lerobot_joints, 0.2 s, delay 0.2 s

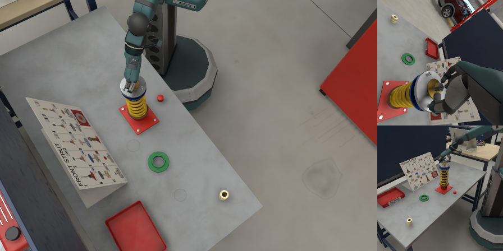R joints 96 27 90 24 -19, -2 -634 290, -20 -4 -98, 17 -99 0, 19, tips 16 24 106, 17 71 108, 6 44 74. Torso joints 576. Base. Camera 322 -1188 1372, -6 39 -92, 96 28 6
{"j1.pos": 95.8, "j2.pos": 27.0, "j3.pos": 90.1, "j4.pos": 24.2, "j5.pos": -19.4, "grip.pos": 20, "thumb_x.pos": 16.5, "thumb_y.pos": 23.5, "thumb_z.pos": 106.0, "index_x.pos": 16.8, "index_y.pos": 70.9, "index_z.pos": 107.5, "middle_x.pos": 6.1, "middle_y.pos": 43.8, "middle_z.pos": 74.1, "t1.pos": 575.8, "forward.pos": 0.0, "left.pos": 0.0, "turn_left.pos": 0.0}

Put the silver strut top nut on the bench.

{"j1.pos": 95.8, "j2.pos": 27.0, "j3.pos": 90.1, "j4.pos": 24.1, "j5.pos": -19.4, "grip.pos": 11, "thumb_x.pos": 17.5, "thumb_y.pos": 27.5, "thumb_z.pos": 106.0, "index_x.pos": 17.5, "index_y.pos": 62.4, "index_z.pos": 107.6, "middle_x.pos": 6.2, "middle_y.pos": 43.6, "middle_z.pos": 73.8, "t1.pos": 575.8, "forward.pos": 0.0, "left.pos": 0.0, "turn_left.pos": 0.0}
